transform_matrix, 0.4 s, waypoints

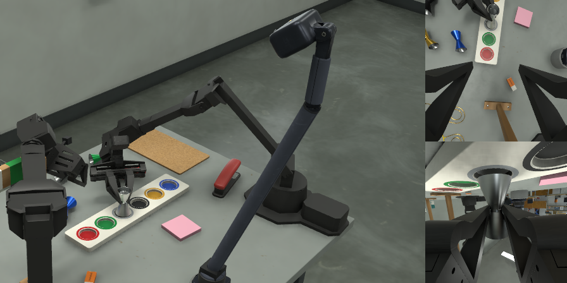R 356 -117 62, -74 60 -32, -63 -78 0, 18. L 353 86 222, -10 -50 -86, -99 0 11, 66. Camera -590 1096 1137, 43 -75 -50, -83 -55 10
right matrix: 0.249 -0.629 -0.737 0.356 -0.198 -0.778 0.597 -0.117 -0.948 -0.003 -0.318 0.062; gripper: 0.018
left matrix: 0.061 -0.994 -0.096 0.353 -0.866 -0.005 -0.500 0.086 0.496 0.114 -0.861 0.222; gripper: 0.066

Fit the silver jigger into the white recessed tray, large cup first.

right matrix: 0.248 -0.628 -0.737 0.358 -0.196 -0.778 0.597 -0.116 -0.949 -0.003 -0.317 0.058; gripper: 0.008
left matrix: 0.063 -0.993 -0.098 0.353 -0.865 -0.005 -0.501 0.086 0.497 0.116 -0.860 0.222
